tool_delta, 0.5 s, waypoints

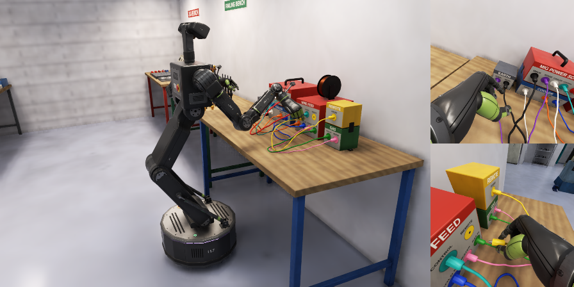R 478 516 1775, 46 87 17, 34 0 -94, 3, tips 12 34 125, 16 59 126, 6 46 62, -10 43 55, -22 42 50. L 132 431 2335, 62 63 -47, -61 1 -79, 18, tips 15 -23 124, 16 -70 125, 6 -43 74, -10 -40 66, -22 -39 59. Base. Camera 1457, -2 34 94, 100 5 0

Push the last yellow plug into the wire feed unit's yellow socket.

R508500506500500500497t505520493i502482493m500500501r500500500l500500500 L500500500500500500501t500500500i499499501m501500500r500500500l500500499 B500500501
